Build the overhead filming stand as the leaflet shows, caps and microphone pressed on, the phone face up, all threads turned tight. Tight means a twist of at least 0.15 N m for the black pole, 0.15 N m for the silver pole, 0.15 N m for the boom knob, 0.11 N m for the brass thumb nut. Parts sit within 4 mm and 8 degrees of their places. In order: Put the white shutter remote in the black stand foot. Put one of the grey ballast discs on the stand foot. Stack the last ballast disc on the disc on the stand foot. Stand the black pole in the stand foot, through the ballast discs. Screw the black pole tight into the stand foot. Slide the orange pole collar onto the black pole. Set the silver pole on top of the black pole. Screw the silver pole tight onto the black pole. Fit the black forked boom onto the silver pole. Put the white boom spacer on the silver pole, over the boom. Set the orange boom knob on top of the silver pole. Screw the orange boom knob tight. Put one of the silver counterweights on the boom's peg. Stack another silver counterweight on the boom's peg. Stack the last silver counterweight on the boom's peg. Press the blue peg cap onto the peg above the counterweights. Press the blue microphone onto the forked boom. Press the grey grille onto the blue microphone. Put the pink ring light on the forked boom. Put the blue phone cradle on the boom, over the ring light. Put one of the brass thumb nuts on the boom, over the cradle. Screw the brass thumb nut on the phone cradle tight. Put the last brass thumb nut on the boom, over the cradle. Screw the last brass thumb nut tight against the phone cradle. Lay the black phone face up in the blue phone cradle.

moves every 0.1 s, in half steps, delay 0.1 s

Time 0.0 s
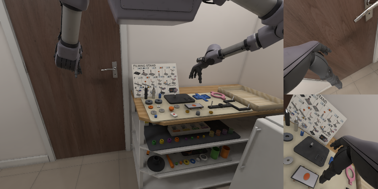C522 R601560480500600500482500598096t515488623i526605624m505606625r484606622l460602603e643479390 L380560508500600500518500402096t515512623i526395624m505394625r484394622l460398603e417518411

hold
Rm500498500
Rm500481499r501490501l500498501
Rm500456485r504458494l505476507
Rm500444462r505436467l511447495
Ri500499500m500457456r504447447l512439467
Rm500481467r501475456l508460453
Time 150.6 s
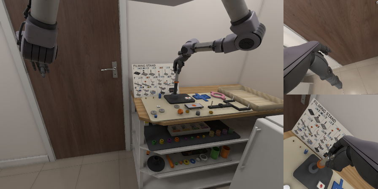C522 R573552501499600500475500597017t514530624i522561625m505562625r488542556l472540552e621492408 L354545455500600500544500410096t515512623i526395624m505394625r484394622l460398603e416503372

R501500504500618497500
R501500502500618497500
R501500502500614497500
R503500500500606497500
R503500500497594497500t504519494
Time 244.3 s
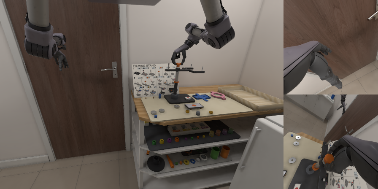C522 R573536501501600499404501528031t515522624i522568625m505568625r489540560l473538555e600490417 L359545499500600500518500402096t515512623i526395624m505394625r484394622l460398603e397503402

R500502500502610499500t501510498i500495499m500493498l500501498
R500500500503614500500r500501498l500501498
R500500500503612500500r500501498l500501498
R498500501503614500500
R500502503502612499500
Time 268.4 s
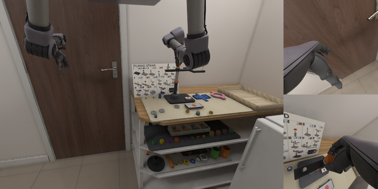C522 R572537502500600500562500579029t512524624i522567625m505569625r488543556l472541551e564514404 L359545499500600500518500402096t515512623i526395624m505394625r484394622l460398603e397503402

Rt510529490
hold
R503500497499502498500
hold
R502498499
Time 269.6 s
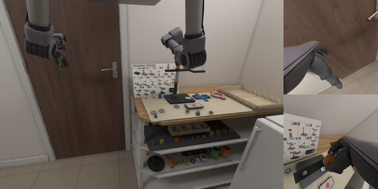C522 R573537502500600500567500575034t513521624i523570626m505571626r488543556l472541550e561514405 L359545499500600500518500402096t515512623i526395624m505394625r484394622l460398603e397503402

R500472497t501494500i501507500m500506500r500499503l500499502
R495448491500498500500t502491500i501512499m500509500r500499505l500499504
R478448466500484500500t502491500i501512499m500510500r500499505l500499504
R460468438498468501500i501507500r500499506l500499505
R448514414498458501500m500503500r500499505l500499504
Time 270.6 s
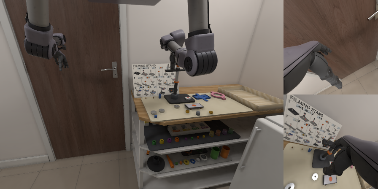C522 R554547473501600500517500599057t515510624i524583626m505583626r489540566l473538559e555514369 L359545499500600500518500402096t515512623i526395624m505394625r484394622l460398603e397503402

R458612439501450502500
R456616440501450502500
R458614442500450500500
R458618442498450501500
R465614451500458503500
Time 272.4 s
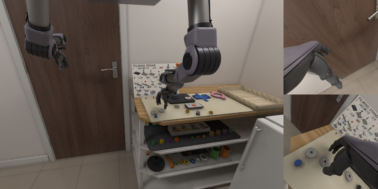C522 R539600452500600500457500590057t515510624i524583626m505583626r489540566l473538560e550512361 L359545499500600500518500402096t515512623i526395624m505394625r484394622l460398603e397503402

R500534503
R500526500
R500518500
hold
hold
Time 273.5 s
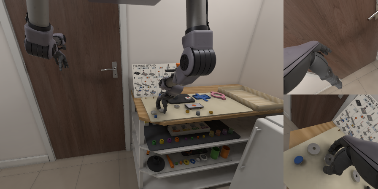C522 R539607452500600500457500590050t515514624i523580626m505578626r489540566l473538560e550513365 L359545499500600500518500402096t515512623i526395624m505394625r484394622l460398603e397503402

Rt500504500i499495500m500494500
Rt500504500i499494500m500494500
Rt500504500i499494500m500494500
Rt500504500i499493500m500494500
Rt500499500i499493499m500499499
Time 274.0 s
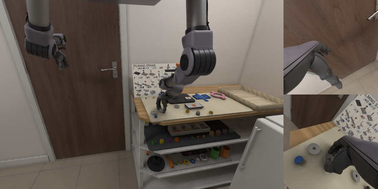C522 R539607452500600500457500590036t515519625i523572626m505570626r489540566l473538560e550513365 L359545499500600500518500402096t515512623i526395624m505394625r484394622l460398603e397503402

Ri499493500
Rt500505499i500497499m500496498
Rt501515498i500495499m500492498r500500497l500500498
hold
Rt502516497i500494498m500493498r500500497l500500497
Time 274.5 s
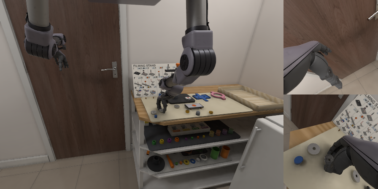C522 R539607452500600500457500590033t515519624i522567626m505568625r489540565l473538559e550513365 L359545499500600500518500402096t515512623i526395624m505394625r484394622l460398603e397503402

Rt502516497m500492498r500500497
R500496500r500500497l500500498
R500476500t501516497l500500498
R501450502i499493498m500492497r500500497l500500498
R501420507
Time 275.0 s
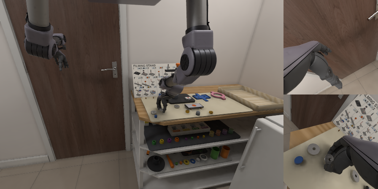C522 R539605452500600500457500590033t515520624i522568625m505568626r489540561l473538556e550513364 L359545499500600500518500402096t515512623i526395624m505394625r484394622l460398603e397503402

R501398514m500491497r500501497l500501498
R505388525t501519496i499492499m500490497l500501498
R507386533t502521495i499491498m500490496r500501498l500501498
R507388541t502522495m500489496r500501499l500501498
R508392545i499490497r500501499
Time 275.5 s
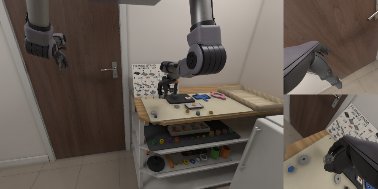C522 R540576458500600500457500590032t515520624i522567626m505568626r488541557l473539552e555510359 L359545499500600500518500402096t515512623i526395624m505394625r484394622l460398603e397503402

R509394549r500501499l500501499
R513394554
R517396559
R520404563
R526408569
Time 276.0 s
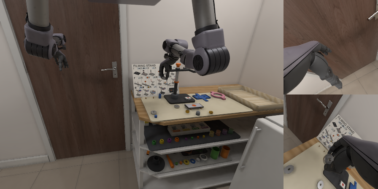C522 R543548472500600500457500590032t515520624i522567625m505568626r488542556l472540551e567512374 L359545499500600500518500402096t515512623i526395624m505394625r484394622l460398603e397503402

R529412577
R533420579
R533428579
R528446563
R519462546
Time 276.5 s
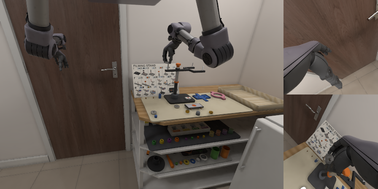C522 R551527491500600500457501590032t515520624i522567625m505568626r488542556l472540551e584507399 L359545499500600500518500402096t515512623i526395624m505394625r484394622l460398603e397503402

R512480524
hold
hold
hold
hold
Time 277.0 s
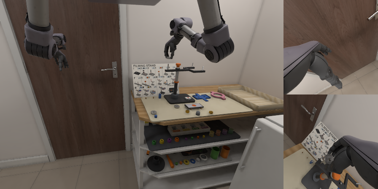C522 R553523496500600500457500590032t515520624i522567625m505568626r488542556l472540551e586505402 L359545499500600500518500402096t515512623i526395624m505394625r484394622l460398603e397503402

hold
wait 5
R497516505
R495532509
R495540509
R498534507
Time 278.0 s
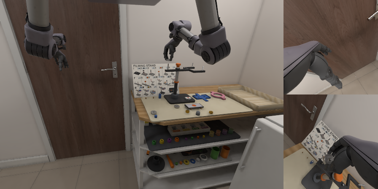C522 R553529497500600500457500590032t515520624i522567625m505568626r488542556l472540551e582508402 L359545499500600500518500402096t515512623i526395624m505394625r484394622l460398603e397503402

R498528504i499491498m500488495r500501500
R498522501
R500522500
R500530500
R500538500
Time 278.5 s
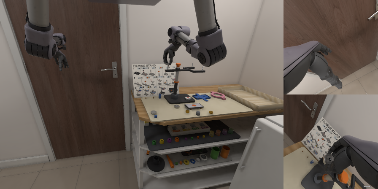C522 R553535498500600500457501590032t515520624i522567626m505567625r488543556l472540551e579509400 L359545499500600500518500402096t515512623i526395624m505394625r484394622l460398603e397503402

R500540500
R500534500
R500524500
R500510500
hold
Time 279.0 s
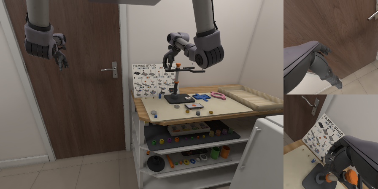C522 R553544498500600500457500590032t515520625i522567626m505567625r488543556l472540551e575511398 L359545499500600500518500402096t515512623i526395624m505394625r484394622l460398603e397503402

hold
Rt501516497i500494499m500491497
Rt500506499i500498499m500497499
Rt500499500i500501500m500501500
hold
Rt500499500i500501500
Ri500501500m500501500
Rt500497500i500503500m500503500
R500496500t500494500i501508500m500509500r500499503l500499502
R497476500t500492500i501511500m500511500r500498506l500498505
R489460496t500493500i501511500m500511500r500497507l501498506
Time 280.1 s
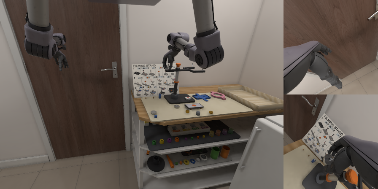C522 R552543498500600500457500590045t515514625i523574626m505575625r488543557l472539552e575511398 L359545499500600500518500402096t515512623i526395624m505394625r484394622l460398603e397503402

R458468480501492502500t500497500m500506500r500498506l500499505
R426496462500484500500r500499504l500499504
R413530447500482500500t501501500r500500503
R422554442500482500500
R443574430498478501500
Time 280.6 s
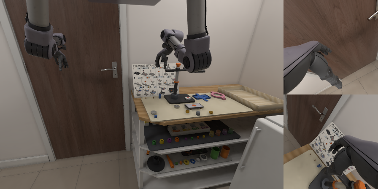C522 R536544487500600500447500585057t515510625i524583626m505583625r489540566l473537559e556516390 L359545499500600500518500402096t515512623i526395624m505394625r484394622l460398603e397503402

R465582428498476501500
R479588424500478500500
R483592421500480500500
R484592420500480500500
R484590423500480500500
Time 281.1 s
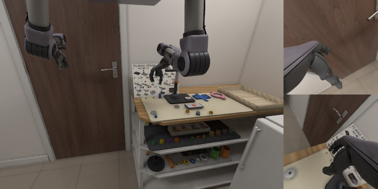C522 R529567468500600500431500572057t515510625i524583626m505583625r489540566l473537559e550515372 L359545499500600500518500402096t515512623i526395624m505394625r484394622l460398603e397503402

R485592425500480500500
R485590425498480501500
R488588428500480500500
R487584436500482500500
R489574455500488500500
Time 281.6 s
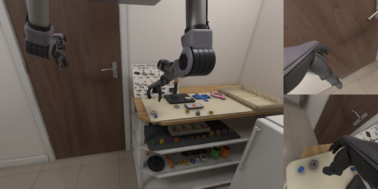C522 R525590448500600500419500559057t515510625i524583626m505583625r489540566l473537559e548512362 L359545499500600500518500402096t515512623i526395624m505394625r484394622l460398603e397503402

R495556475
R499530493
hold
hold
hold
hold
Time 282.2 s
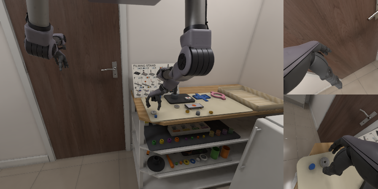C522 R524598445500600500418500557057t515510625i524583626m505583625r489540566l473537559e547512363 L359545499500600500518500402096t515512623i526395624m505394625r484394622l460398603e397503402

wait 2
R500514500
R500530500
R501536502
R501532502
R500526500
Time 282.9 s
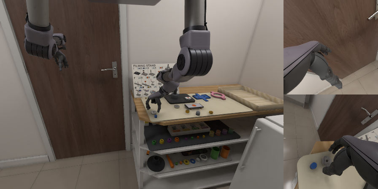C522 R524604446500600500418500557057t515510625i524583626m505583625r489540566l473537559e547513366 L359545499500600500518500402096t515512623i526395624m505394625r484394622l460398603e397503402

R500518500
R500508500
hold
hold
hold
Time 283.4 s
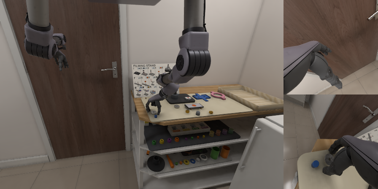C522 R524607445500600500418500557057t515510625i524583626m505583625r489540566l473537559e547514367 L359545499500600500518500402096t515512623i526395624m505394625r484394622l460398603e397503402

Rt500502500i500499500m500498500
Rt500505500i500496500m500495500
Rm500495500
Rt500504500i500495500m500495500
Rt500504500i500495500m500495500
Rt500504500i499494500m500495500
Rt500504500i499494500m500495500
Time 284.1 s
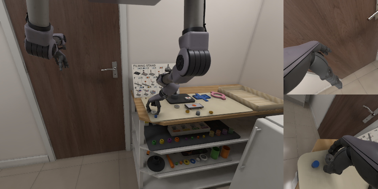C522 R524607445500600500418500557044t515516625i523576626m505575625r489540566l473537559e547514367 L359545499500600500518500402096t515512623i526395624m505394625r484394622l460398603e397503402

Rt500504500i499494500m500495500
Rt500505500i499493500m500495500
Rt499500500i499493500m500495500
Rt500501500i500498500m500499500
Rt500509498i500496498m500496498r500500499l500500499
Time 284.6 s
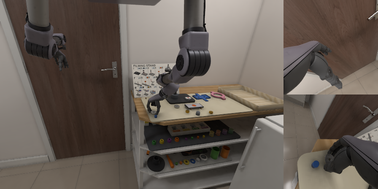C522 R524607445500600500418500557035t515518625i522568626m505569626r489540566l473537559e547514367 L359545499500600500518500402096t515512623i526395624m505394625r484394622l460398603e397503402

Rt501519496i500493497m500494497r500500497l500500498
Rt502524494i499490497m500491496l500500497
Rt502521495r500500497
Rt502521495i499490498m500490497r500500497l500500498
R501496502l500500498
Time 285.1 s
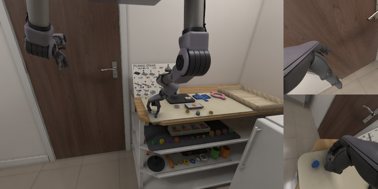C522 R524607445500600500418500557032t515521624i522568625m505569625r489540562l473537556e547514367 L359545499500600500518500402096t515512623i526395624m505394625r484394622l460398603e397503402

R501472502r500500497l500500498
R501444502
R503412507r500501497l500501498
R507390515
R514382527
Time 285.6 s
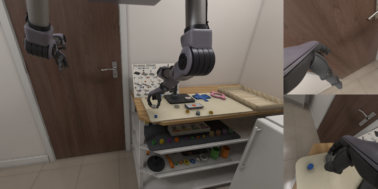C522 R525593446500600500418500557032t515521624i522568625m505569625r488541558l473538554e547512362 L359545499500600500518500402096t515512623i526395624m505394625r484394622l460398603e397503402

R520382538r500501498l500501498
R528388550
R534392560
R538400572
R542408577i499489497r500501500l500501499
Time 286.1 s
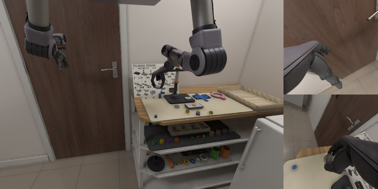C522 R532563458500600500418500557032t515521624i522568625m505569625r488542556l473539551e558512365 L359545499500600500518500402096t515512623i526395624m505394625r484394622l460398603e397503402

R543414581
R547416583
R547416586
R547416586
R545418584
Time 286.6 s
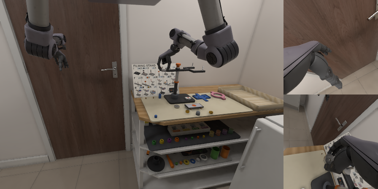C522 R545538482500600500418500557032t515521624i522568625m505569625r488543556l472540551e587505394 L359545499500600500518500402096t515512623i526395624m505394625r484394622l460398603e397503402

R544422580
R537436565
R524456545
R510478522
R503492507
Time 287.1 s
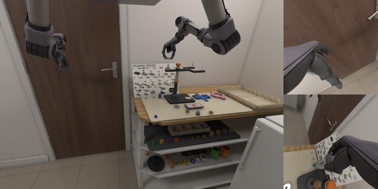C522 R553524497500600500418500557032t515521624i522568625m505569625r488543556l472540551e596497410 L359545499500600500518500402096t515512623i526395624m505394625r484394622l460398603e397503402

hold
hold
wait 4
Rt503521495
hold
hold
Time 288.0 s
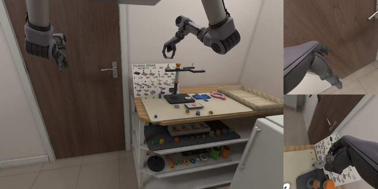C522 R553524497500600500418500557032t515521624i522568625m505569625r488543556l472540551e596497410 L359545499500600500518500402096t515512623i526395624m505394625r484394622l460398603e397503402

R500518500
R499536498
R497542497
R499536498
R500528500
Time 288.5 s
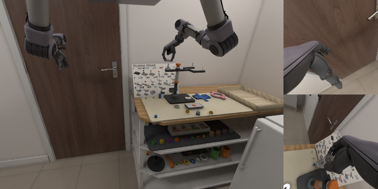C522 R553529497500600500418500557032t516521624i522568625m505569625r488543556l472540551e593499409 L359545499500600500518500402096t515512623i526395624m505394625r484394622l460398603e397503402

R500522500
R500526500
R500534500
R500534500
R500524500
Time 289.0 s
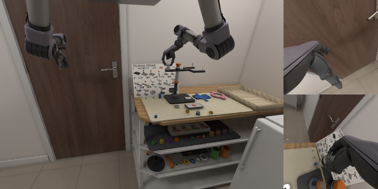C522 R553538497500600500418500557032t516521624i522568625m505569625r488543556l472540551e588503407 L359545499500600500518500402096t515512623i526395624m505394625r484394622l460398603e397503402

R500512500
R500504500
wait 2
Rt501511498i500495499m500495498
Rt500501500i500500501m500499500
Rt500499500i500501500m500501500
R500500500
Rt500499500i500501499m500501500
R500496500m500501500
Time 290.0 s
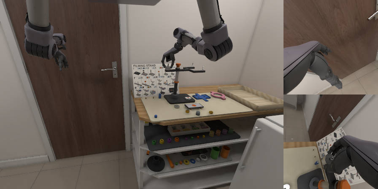C522 R553541497500600500418500557036t516519624i522570626m505571625r488543556l472540551e587504406 L359545499500600500518500402096t515512623i526395624m505394625r484394622l460398603e397503402

R497474497t500496500i501505500m500505500
R491458489t500493500i501510500m500509500r500498504l500499504
R471484461500494500500t500491500i501512500m500511500r500497506l500499505
R450528432500490500500t500494500r500498508l500499506
R445564416498488501500t500498500l500499505
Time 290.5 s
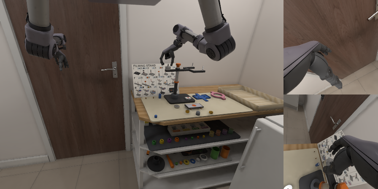C522 R547538489500600500416500554056t515511625i524581625m505582626r489540562l473539555e586505401 L360545499500600500518500402096t515512623i526395624m505394625r484394622l460398603e397503402

R457580419498488501500r500500504l500499504
R487594430500488500500
R517606442500486500500
R549604462500488500500r500500501
R568604476500488500500
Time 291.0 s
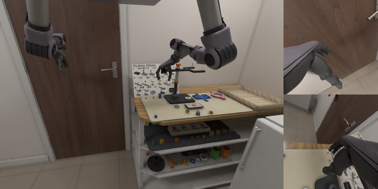C522 R546563472500600500410500544057t515511625i524583625m505583625r489540566l473538559e581508385 L359545499500600500518500402096t515512623i526395624m505394625r484394622l460398603e397503402

R577602481500488500500
R576596482500490500500
R574596483500490500500
R570594484500490500500
R548580489502492499500
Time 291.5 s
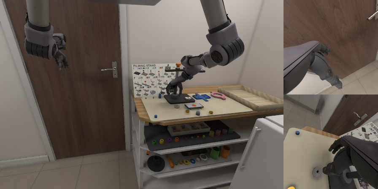C522 R564587468499600499407500536057t515511625i524583625m505583625r489540566l473538559e586506388 L359545499500600500518500402096t515512623i526395624m505394625r484394622l460398603e397503402

R523562494
R506536498
hold
hold
hold
